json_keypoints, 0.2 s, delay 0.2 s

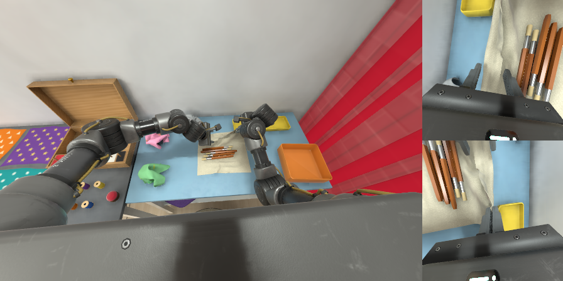R 558 -189 91, 36 29 -89, 91 11 40, 2. L 557 -45 51, 41 -39 -83, -89 2 -45, 49. Base. Head -5 57. Camera 120 -6 688, 54 -5 -84, -9 -100 0
{"right": {"points": [514.8, -224.0, 198.0, 547.5, -190.5, 86.9, 567.9, -188.0, 96.0]}, "left": {"points": [508.6, 1.2, 150.4, 526.6, -44.6, 35.7, 588.2, -46.1, 66.7]}, "base": [0.0, 0.0, 0.000], "head": [-0.086, 0.995]}

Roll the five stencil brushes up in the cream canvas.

{"right": {"points": [512.7, -225.7, 204.6, 545.0, -192.1, 93.4, 566.1, -189.5, 102.7]}, "left": {"points": [498.4, 5.9, 147.6, 520.0, -39.0, 33.1, 580.9, -39.5, 65.6]}, "head": [-0.083, 0.996]}
